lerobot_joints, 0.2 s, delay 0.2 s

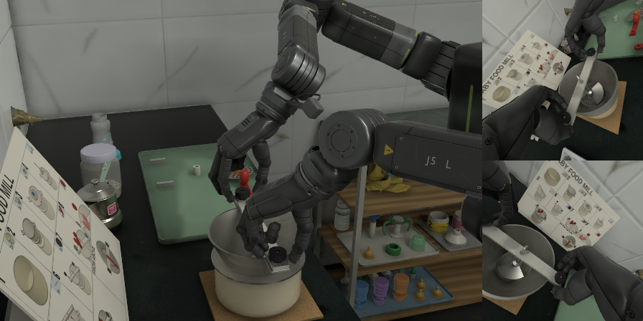R joints 120 29 -112 107 72 -66 81, 520 -76 154, 0 0 -100, 100 5 0, 35, tips 15 22 124, 24 72 126, 7 71 125, -10 41 64, -22 39 58. L joints 111 44 -102 103 89 -52 21, 522 119 154, -1 0 -100, -76 65 1, 34, tips 15 -22 124, 24 -71 126, 6 -71 125, -10 -41 64, -22 -40 58. Torso joints 257. Base. Camera 739 738 589, -23 -88 -41, -97 26 -1
{"right_j1.pos": 119.8, "right_j2.pos": 29.5, "right_j3.pos": -111.9, "right_j4.pos": 106.7, "right_j5.pos": 71.8, "right_j6.pos": -65.7, "right_j7.pos": 80.5, "right_grip.pos": 36, "right_thumb_x.pos": 14.7, "right_thumb_y.pos": 21.7, "right_thumb_z.pos": 124.2, "right_index_x.pos": 24.2, "right_index_y.pos": 71.8, "right_index_z.pos": 125.9, "right_middle_x.pos": 6.8, "right_middle_y.pos": 71.3, "right_middle_z.pos": 124.9, "right_ring_x.pos": -9.8, "right_ring_y.pos": 40.8, "right_ring_z.pos": 64.3, "right_little_x.pos": -21.6, "right_little_y.pos": 39.3, "right_little_z.pos": 57.7, "left_j1.pos": 110.6, "left_j2.pos": 44.5, "left_j3.pos": -102.0, "left_j4.pos": 102.6, "left_j5.pos": 89.4, "left_j6.pos": -52.2, "left_j7.pos": 20.6, "left_grip.pos": 35, "left_thumb_x.pos": 15.2, "left_thumb_y.pos": -22.3, "left_thumb_z.pos": 124.3, "left_index_x.pos": 24.1, "left_index_y.pos": -71.3, "left_index_z.pos": 125.6, "left_middle_x.pos": 6.3, "left_middle_y.pos": -71.0, "left_middle_z.pos": 125.0, "left_ring_x.pos": -9.8, "left_ring_y.pos": -41.0, "left_ring_z.pos": 64.4, "left_little_x.pos": -21.8, "left_little_y.pos": -39.7, "left_little_z.pos": 58.2, "t1.pos": 257.3, "forward.pos": 0.0, "left.pos": 0.0, "turn_left.pos": 0.0}

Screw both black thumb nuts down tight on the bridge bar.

{"right_j1.pos": 114.8, "right_j2.pos": 37.7, "right_j3.pos": -107.9, "right_j4.pos": 102.2, "right_j5.pos": 88.5, "right_j6.pos": -48.3, "right_j7.pos": 28.4, "right_grip.pos": 36, "right_thumb_x.pos": 14.8, "right_thumb_y.pos": 21.7, "right_thumb_z.pos": 124.2, "right_index_x.pos": 24.2, "right_index_y.pos": 71.8, "right_index_z.pos": 125.8, "right_middle_x.pos": 6.8, "right_middle_y.pos": 71.0, "right_middle_z.pos": 124.9, "right_ring_x.pos": -9.8, "right_ring_y.pos": 39.8, "right_ring_z.pos": 65.9, "right_little_x.pos": -21.6, "right_little_y.pos": 39.3, "right_little_z.pos": 59.7, "left_j1.pos": 117.6, "left_j2.pos": 37.0, "left_j3.pos": -109.4, "left_j4.pos": 108.6, "left_j5.pos": 70.6, "left_j6.pos": -66.4, "left_j7.pos": 74.9, "left_grip.pos": 36, "left_thumb_x.pos": 15.4, "left_thumb_y.pos": -22.4, "left_thumb_z.pos": 124.3, "left_index_x.pos": 24.0, "left_index_y.pos": -71.4, "left_index_z.pos": 125.6, "left_middle_x.pos": 6.2, "left_middle_y.pos": -71.1, "left_middle_z.pos": 125.0, "left_ring_x.pos": -9.8, "left_ring_y.pos": -40.1, "left_ring_z.pos": 65.8, "left_little_x.pos": -20.8, "left_little_y.pos": -39.7, "left_little_z.pos": 59.2, "t1.pos": 258.0, "forward.pos": 0.0, "left.pos": 0.0, "turn_left.pos": 0.0}
